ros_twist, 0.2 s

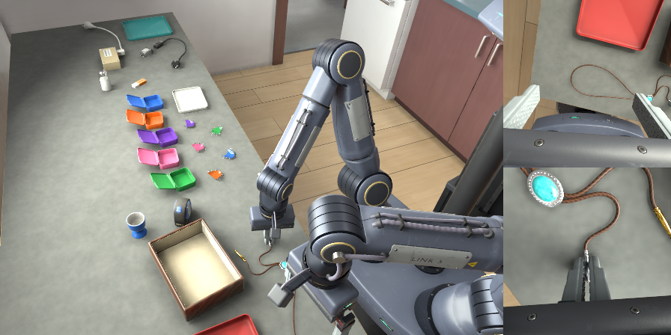R 302 -275 13, 0 -1 -100, 90 -44 0, 5. L 444 35 286, 0 0 -100, 0 -100 0, 110. Camera 716 240 928, -40 -59 -70, -84 54 2

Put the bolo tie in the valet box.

right_twist: {linear: {x: -0.002, y: 0.001, z: 0.032}, angular: {x: 0.00, y: 0.00, z: 0.00}}
right_gripper: {position: 0.000}
left_twist: {linear: {x: 0.000, y: 0.000, z: 0.000}, angular: {x: 0.00, y: 0.00, z: 0.00}}
left_gripper: {position: 0.110}
